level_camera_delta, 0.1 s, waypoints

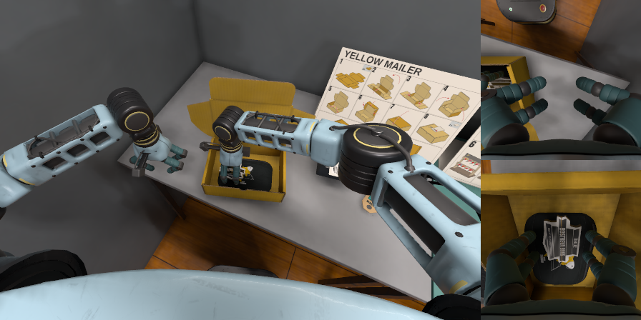R -25 626 340, -1 100 -2, 12 2 99, 72, tips 19 -44 131, 19 44 131, -19 44 131, -19 -44 131. L -213 532 296, 0 100 0, -99 0 13, 36, tips 19 26 110, 19 -26 110, -19 -26 111, -19 26 111. Base. Head 6 59. Camera 1468, 0 86 51, 100 0 0

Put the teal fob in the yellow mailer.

R501473499500499500499t500500500i500500500m500501500r500499500 L500500500500501500501t500502500i500500500m500500501r500501500 B500500500 E501500
